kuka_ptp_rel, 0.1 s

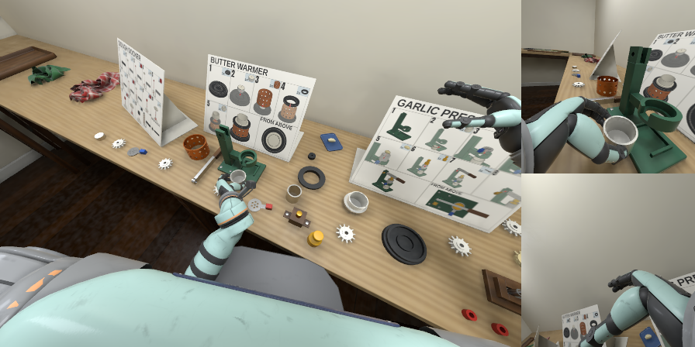R joints -6 74 19 130 104 -22 73, 409 -262 1270, 26 96 -9, 96 -25 11, 81, tips 13 -10 103, 18 89 104, 3 90 105. L joints -13 -1 -34 128 -27 -91 139, 371 155 955, 74 -21 -64, -26 -96 1, 44, tips 13 -11 104, 18 -69 105, 3 -66 105. Torso joints 339. Base. Camera 83 12 1457, 55 11 -83, 19 -98 -1

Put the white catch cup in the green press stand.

L: PTP_REL {A1 0.67, A2 -0.37, A3 0.34, A4 -0.84, A5 0.04, A6 0.15, A7 -0.02}
L: GRIP(29.2)
